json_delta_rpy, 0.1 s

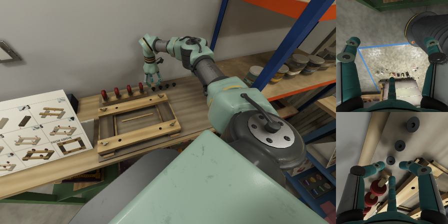R 618 -410 85, -1 0 -100, -91 41 1, 38, tips 0 -27 147, 23 13 147, -23 13 146. L 347 396 281, 0 0 -100, 0 -100 0, 142, tips 0 82 147, 71 -41 147, -71 -41 147. Base. Head -42 52. Camera 82 -50 600, 45 -42 -79, -68 -74 0

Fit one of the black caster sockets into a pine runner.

{}
